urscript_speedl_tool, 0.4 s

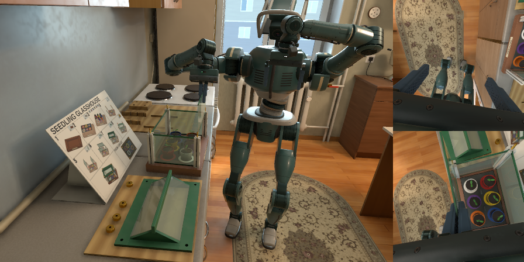R 30 329 994, -6 91 -42, -99 0 14, 3. L 328 252 964, 0 100 0, -94 0 34, 110. Base. Camera 596, 1 42 91, 100 -2 0

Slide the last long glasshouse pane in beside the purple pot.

speedl(in_tool([-0.016, 0.001, 0.038, 0.00, 0.00, 0.00]), a=5) # right
rq_move(255) # right
speedl(in_tool([0.000, 0.000, 0.000, 0.00, 0.00, 0.00]), a=5) # left
rq_move(0) # left
set_base([0.000, 0.000, 0.000])
